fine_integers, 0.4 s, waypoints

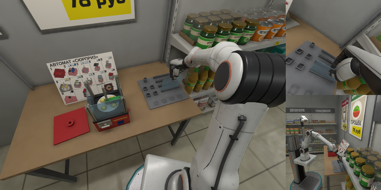R 712 85 120, 1 0 -100, 90 43 1, 0, tips 22 56 176, 24 75 178, 9 62 99, -14 57 89, -30 57 80. Base. Camera 17 171 722, 63 12 -77, 19 -98 0
71229,8528,11999,16759,26459,107,0,2188,5616,17589,2418,7465,17805,928,6191,9944,-1385,5724,8881,-2982,5652,7987,0,0,0

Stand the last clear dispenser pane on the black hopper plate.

71177,9042,14644,16755,26459,108,0,2355,7141,17071,2640,5912,17203,930,6191,9254,-1373,5837,8211,-2993,5806,7464,-8,-3,0
